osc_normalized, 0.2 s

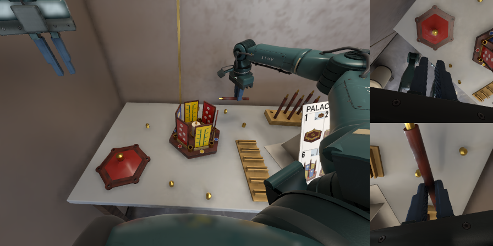R 497 -527 166, -3 -15 -99, 98 -19 0, 13. L 516 55 400, 0 1 -100, 3 -100 -1, 12. Base. Head -28 43. Camera 103 -39 527, 65 -34 -68, -46 -89 0

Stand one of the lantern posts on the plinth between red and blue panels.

[-0.024, 0.220, 0.189, 0.209, -0.027, 0.118, 1.00, 0.000, 0.000, 0.000, 0.000, 0.000, 0.000, 0.78, 0.000, 0.000, 0.000, 0.000, 0.000]
